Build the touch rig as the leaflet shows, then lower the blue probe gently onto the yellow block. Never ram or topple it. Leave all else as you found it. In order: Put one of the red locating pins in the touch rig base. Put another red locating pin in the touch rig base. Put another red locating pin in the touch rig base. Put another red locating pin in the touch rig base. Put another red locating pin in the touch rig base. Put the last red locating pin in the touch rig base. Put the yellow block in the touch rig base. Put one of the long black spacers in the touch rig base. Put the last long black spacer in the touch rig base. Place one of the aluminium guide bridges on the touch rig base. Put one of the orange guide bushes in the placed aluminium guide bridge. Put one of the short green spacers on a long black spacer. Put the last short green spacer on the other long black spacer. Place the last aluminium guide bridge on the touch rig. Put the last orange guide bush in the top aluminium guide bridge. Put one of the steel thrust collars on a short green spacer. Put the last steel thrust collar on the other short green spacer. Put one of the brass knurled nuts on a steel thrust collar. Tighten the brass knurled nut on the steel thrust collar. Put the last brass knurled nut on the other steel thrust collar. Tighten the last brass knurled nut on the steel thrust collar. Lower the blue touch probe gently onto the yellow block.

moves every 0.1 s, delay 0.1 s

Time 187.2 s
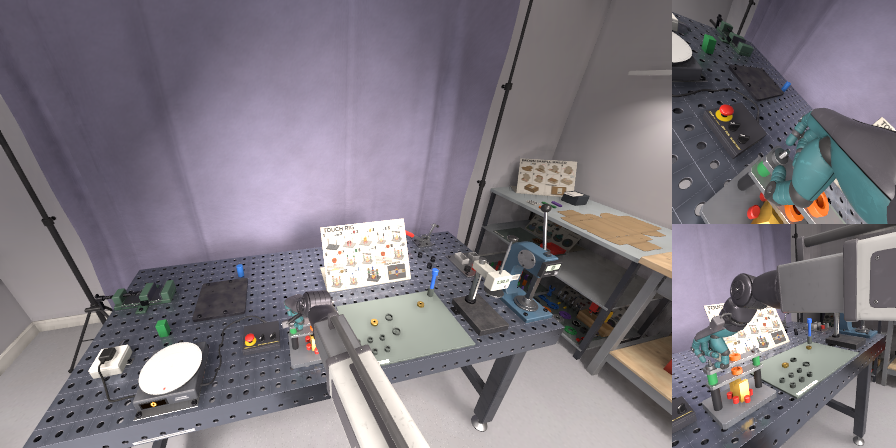C528 R462681413490599511447486583016t517523604i517572605m506536586r492531578l482532570e494635364

R501489500
R501495500
hold
hold
Rt500500501i500501502m500500501
Rt501495507i499508509m499505508
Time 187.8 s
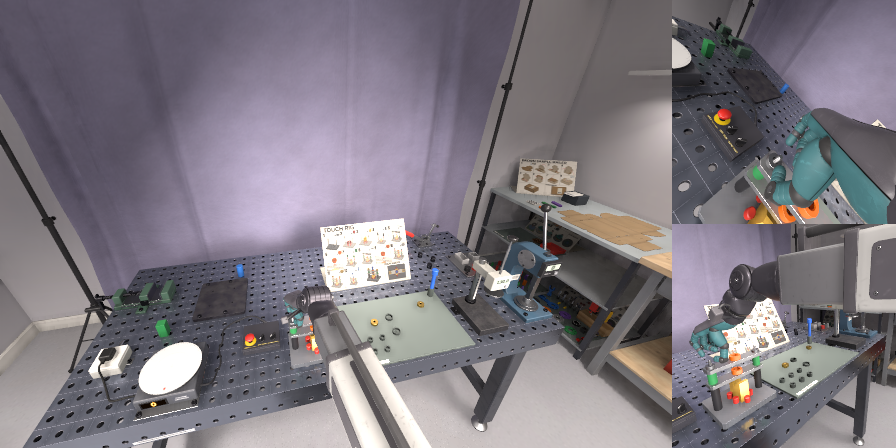C528 R462677413490599511447486583016t517523604i517572605m506536586r492531578l482532570e494632364

Rt502485514i501519514m498521527
Rt499474516i504528511m498550535
Rt498473511i504523505m501560527
Rt499481504i506512500m502547511
Rt501490500i504504499m502526500
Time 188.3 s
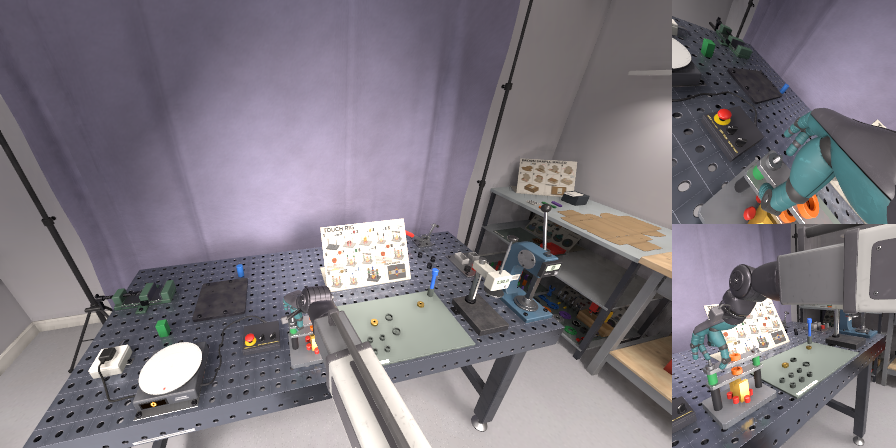C528 R462677413490599511447486583084t517496622i520602620m505589624r492531578l482532570e494632364

Rt500496500m501510499
Rt498499500
R503497504t497505500i500497501m500495500
R508492510t498509500i500494502m500491500
R516488518t499511500i500491503m500488500
